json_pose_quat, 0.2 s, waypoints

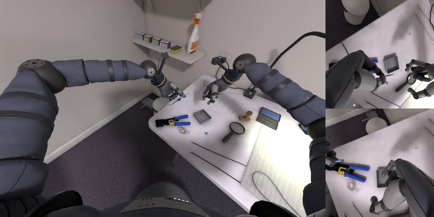R 534 -207 911, -52 35 -78, 84 5 -54, 35, tips 16 11 115, 16 79 111, 7 43 74, -10 40 66, -22 39 60. L 543 -83 940, -29 -87 -39, -60 -15 79, 0, tips 16 -41 124, 17 -53 126, 6 -45 62, -10 -43 56, -22 -42 51. Base. Head 2 50. Camera 128 3 1323, 65 3 -76, 4 -100 0
{"right": {"position": [0.534, -0.207, 0.911], "rotation": [0.324, -0.684, -0.649, 0.073], "gripper": 0.035, "thumb": [0.016, 0.011, 0.115], "index": [0.016, 0.079, 0.111], "middle": [0.007, 0.043, 0.074], "ring": [-0.010, 0.040, 0.066], "little": [-0.022, 0.039, 0.060]}, "left": {"position": [0.543, -0.083, 0.940], "rotation": [0.548, 0.757, -0.351, 0.062], "gripper": 0.000, "thumb": [0.016, -0.041, 0.124], "index": [0.017, -0.053, 0.126], "middle": [0.006, -0.045, 0.062], "ring": [-0.010, -0.043, 0.056], "little": [-0.022, -0.042, 0.051]}, "base": [0.000, 0.000, 0.000], "head": [0.041, 0.865]}

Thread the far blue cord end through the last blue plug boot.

{"right": {"position": [0.480, -0.226, 0.860], "rotation": [0.188, -0.694, -0.694, 0.040], "gripper": 0.013, "thumb": [0.018, 0.028, 0.106], "index": [0.017, 0.068, 0.107], "ring": [-0.010, 0.040, 0.065], "little": [-0.021, 0.039, 0.059]}, "left": {"position": [0.543, -0.079, 0.941], "rotation": [0.656, 0.709, -0.251, 0.069], "gripper": 0.001, "thumb": [0.019, -0.052, 0.120], "index": [0.018, -0.041, 0.121], "middle": [0.006, -0.045, 0.063], "ring": [-0.011, -0.042, 0.056], "little": [-0.021, -0.042, 0.051]}, "base": [0.000, 0.000, 0.001]}
